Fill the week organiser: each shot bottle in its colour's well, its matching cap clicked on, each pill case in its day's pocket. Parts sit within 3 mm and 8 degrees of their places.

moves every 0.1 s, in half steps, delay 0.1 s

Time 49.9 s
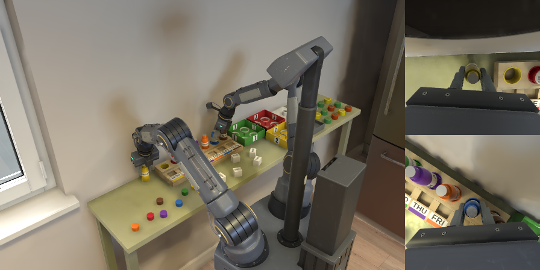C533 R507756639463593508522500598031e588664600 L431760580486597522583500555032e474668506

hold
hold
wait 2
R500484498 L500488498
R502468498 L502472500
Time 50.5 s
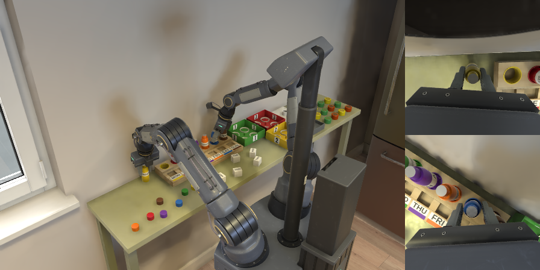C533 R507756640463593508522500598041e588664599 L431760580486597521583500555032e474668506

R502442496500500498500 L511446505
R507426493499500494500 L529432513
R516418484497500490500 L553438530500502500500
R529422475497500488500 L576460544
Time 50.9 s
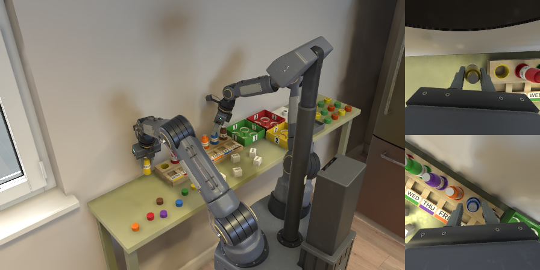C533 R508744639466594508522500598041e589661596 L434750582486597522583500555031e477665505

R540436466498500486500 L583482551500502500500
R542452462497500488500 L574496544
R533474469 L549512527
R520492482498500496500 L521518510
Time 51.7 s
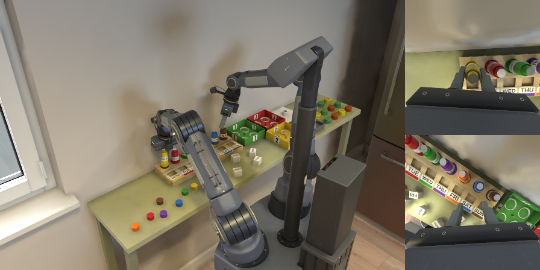C533 R517732631475597506522500598041e595653586 L451750593486597522584500554031e485664511

L498506498
L498516498
L498526498
L500528498
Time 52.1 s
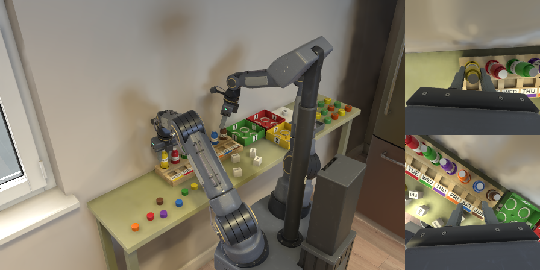C533 R517732631475597506522500598041e595653586 L451752593486597522584500554031e485664512

L500522496
L500512498500502500510
L500504498
hold
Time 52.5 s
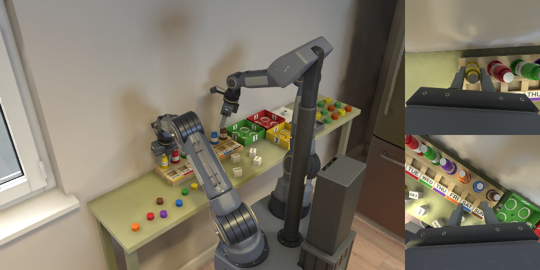C533 R517732631475597506522500598041e595653586 L451756593486597522585500553031e484666513

hold
hold
hold
hold
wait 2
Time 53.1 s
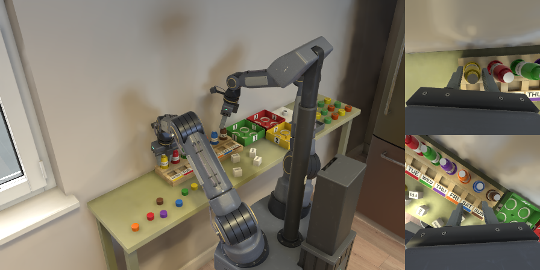C533 R517732631475597506522500598041e595654586 L451756593486597522585500553041e484666513

hold
R494496483 L500480498
R484496464500500500503 L500460498
R471504436 L500428496
R459516415500502498500 L499410490
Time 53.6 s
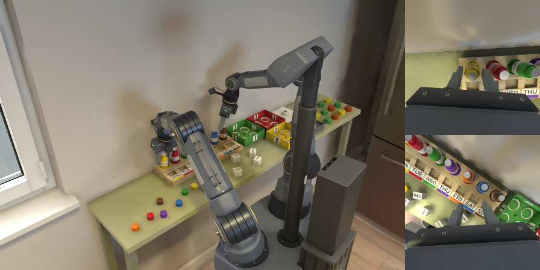C533 R515732627475597506522500598043e594653585 L451751593486597522585500553041e484665512

R452522404500504498500 L490408467
R451526398498504496500 L479424437
R452526400498504496500e463504508 L469452412
R450528400498504496500 L467470398
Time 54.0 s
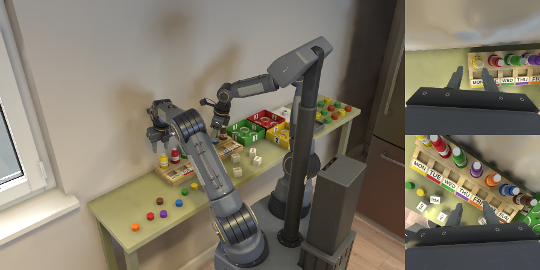C533 R504738605478597506524500597044e588652584 L447733582486597522585500553041e486656499

R450528400500504498500 L465482394
R450526400500504498500 L465488394
R452526400498504498500 L465488394
R452528402498504498500 L465488394
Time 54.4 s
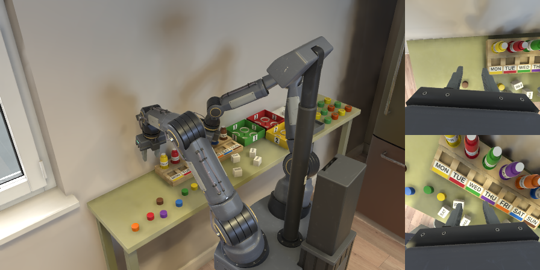C533 R495743587480598506527499596044e579653584 L441731563486597522585500553041e485651486

R452528400498504496500 L465488392
R452528400498504496500 L465492396
R452526404498504498500 L468500404
R452528402498504498500 L471508414
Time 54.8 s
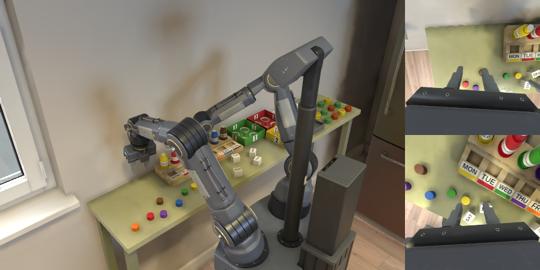C533 R483750565483598506530500595044e560655580 L432729539486597522585500553041e487648468

R454528403498504498500e419524469 L482514442
R454530403498504498500 L492518467
R457536411
R466538428 L502504498
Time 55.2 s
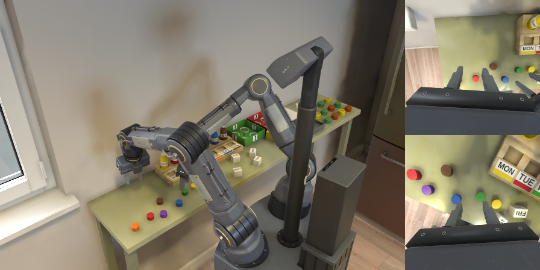C533 R474756547485599506533500595044e547659574 L430732531487597522585500553041e488647464

R479534451500500500500
R490526477
R497514494
R500504498 L502498500
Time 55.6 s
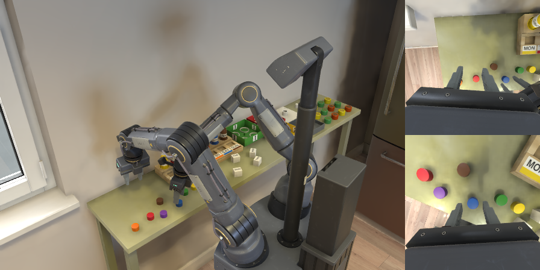C533 R470763539486599506533499594044e537663568 L430733531486597522585500553041e487648464

R502498500
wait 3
R504500502 L504498502
hold
R504498502
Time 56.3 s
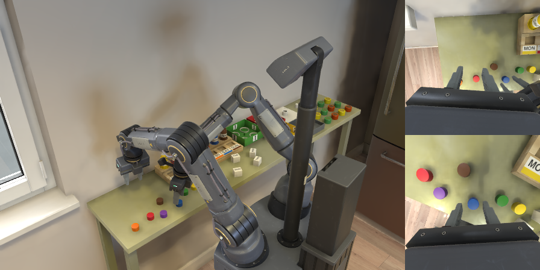C533 R470763539485599506533499594044e537664568 L430733531486597522585500553041e487648464

L504498500
hold
hold
R504510500
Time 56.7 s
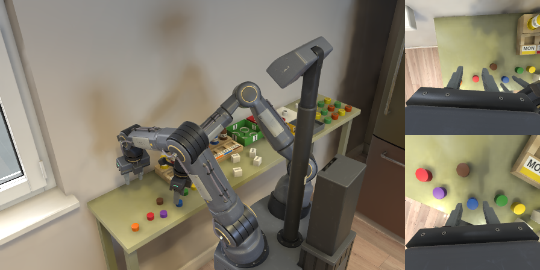C533 R470763539485599506533499594044e537663568 L430733531486597522585500553041e487648464

R504518500
R504526500
R502524500498500500460
R502520500498500500460
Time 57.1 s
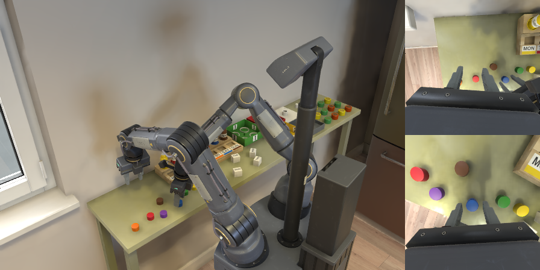C533 R470767539485599506533500594044e536665568 L430733531486597522585500553041e487648464

R502510500500500500460
hold
R502500500500500500470
hold
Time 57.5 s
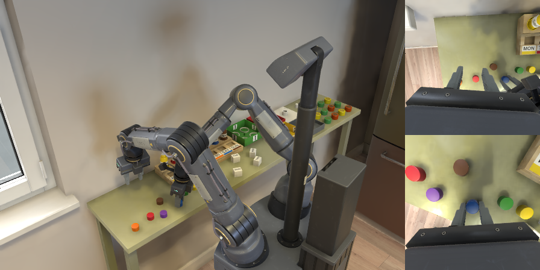C533 R470769539486599505533500594027e534666568 L430733531486597522585500553041e487648464

hold
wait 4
R504486500 L513502493500498500500
R505472507 L524512482498494500503
R513452526 L542534468496486498500
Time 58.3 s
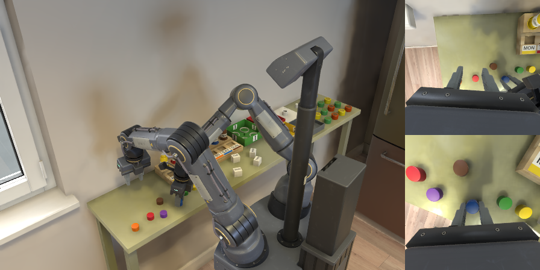C533 R470767539486599505533500594027e535666568 L431733530486597522584500554041e488647464

R521444551 L552558461494478495500
R530446576 L554576462493474493500
R536456592e565482549 L548586467491472493500
R540466599e567486550 L533588477492476495500
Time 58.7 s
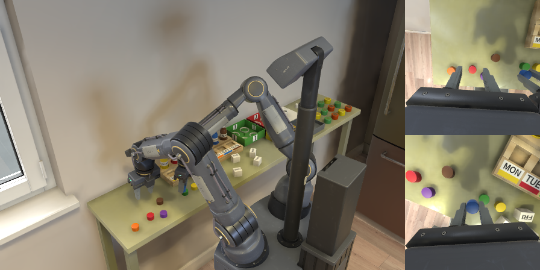C533 R476756553485599505533500594027e548660576 L441749522487598514573500569044e490647463

R540472599e564490543 L517582488494482495500
R539474601500502500500e562490539 L509562493
R537478601 L502538496500496498500
R539478603 L502516498
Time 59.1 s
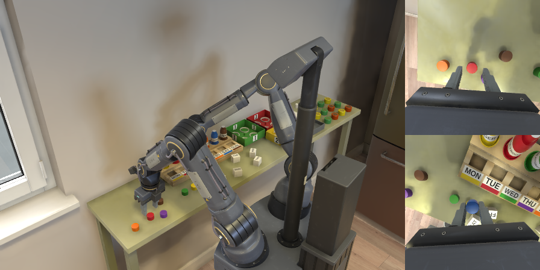C533 R482751571485599505533501594027e558658583 L443761521488599511567500574044e486649469

R539478601502500500500
R541476603 L502498500
R539476603
R539476601
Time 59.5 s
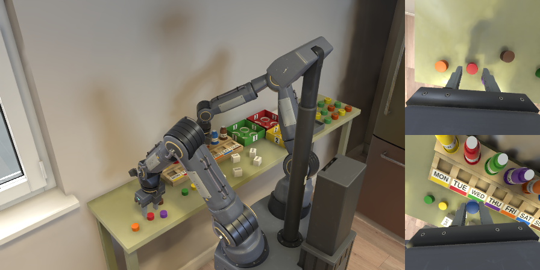C533 R491746595485599505533500594027e572657588 L444763521489599511567499575044e485649471

R538476599
R540476599500502500500
R539478601
R539478601
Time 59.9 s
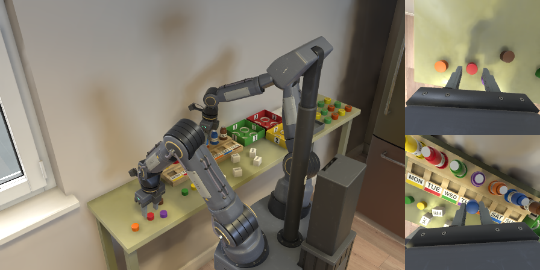C533 R499742616485599505534500594027e579658592 L444763521489599511567499575044e485649471

R538480599
R536488592e513520528
R533498584e509524529
R522510557
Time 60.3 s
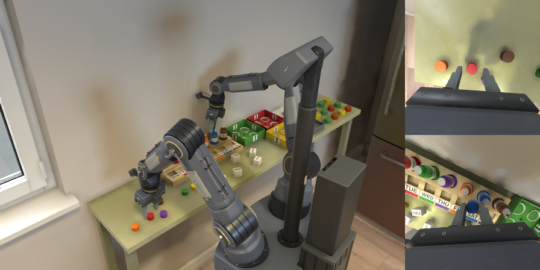C533 R506739636485599505534501594027e582661597 L444763521489599511567499575044e485649471

R511514527
R505512511
hold
hold
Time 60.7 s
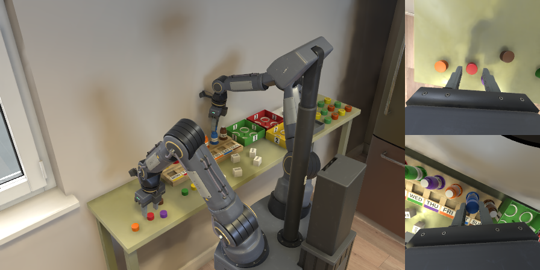C533 R508742640485599505534500594027e582663598 L444763521489599511567499575044e485649471

hold
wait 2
R498498496 L500500498
hold
R500498496
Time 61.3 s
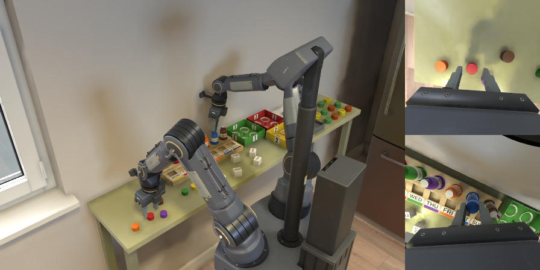C533 R507742639485599505534500594027e582663598 L444763521489599511567499575044e485649471

L500498498
hold
hold
R502504498
R502512498
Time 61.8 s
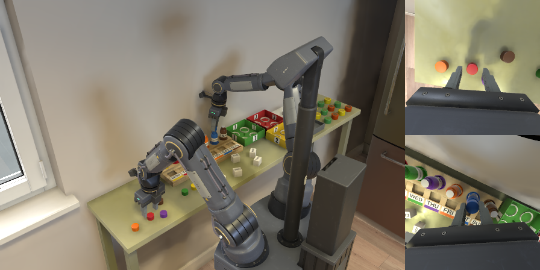C533 R507742639485599505534500594027e582663598 L443763520489599511567499575044e485649471

R502518498
R502518498
R502522498
R500526498
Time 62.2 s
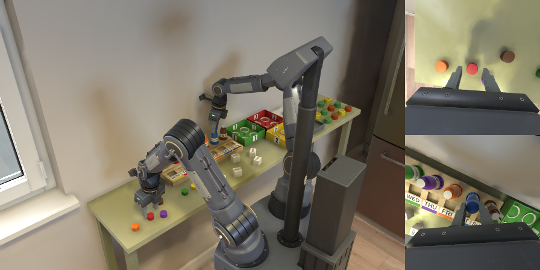C533 R508746639485599505534500594027e581664599 L443763520489599511567499575044e485649471

R500526498
R498532500
R498534500
R500532498
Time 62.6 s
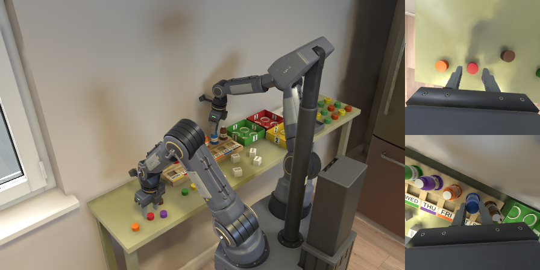C533 R507746639485599506534500594027e581664599 L444763520489599511567499575044e484649471

R502518498
R504504498
R502494498
R502486498
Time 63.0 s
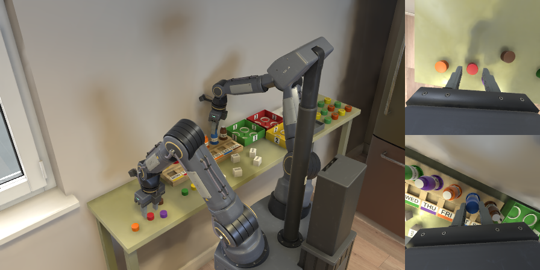C533 R508746639485599505534500594027e581664599 L443763520489599511567499575044e484649471

R502486496
R502490496
hold
hold
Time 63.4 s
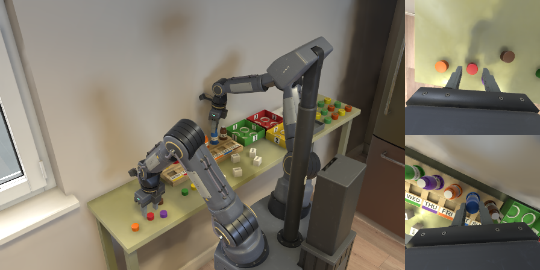C533 R508745639485599505534500594027e581663599 L443763521489599511567499575044e485649471

R502502498 L500510498
R502506498 L500518498
R502508498 L500524498
R502506498500500500510 L502524498500500502460
L502520498500500502460
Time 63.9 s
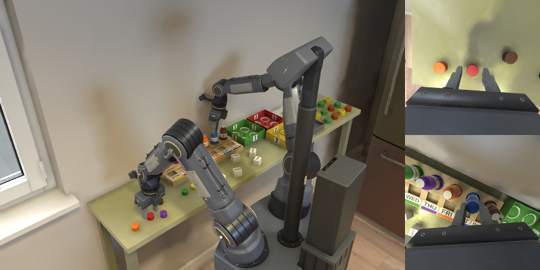C533 R508746639485599505534500594027e581663599 L443766520489599511567499575044e483650472

L502512498500500500460
L502504498500500500464
hold
hold
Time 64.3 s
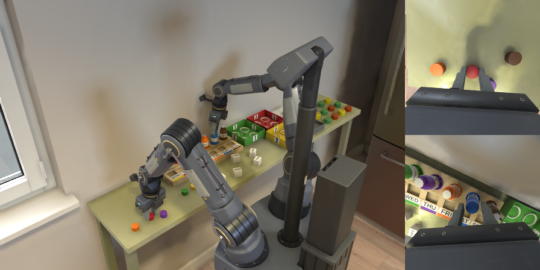C533 R508746639485599505534500594037e581664599 L443769520488599511567500575027e482651474

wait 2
R500482498 L502488500
R506466497 L503474508
R530448487 L508458533
R557442478 L516450558
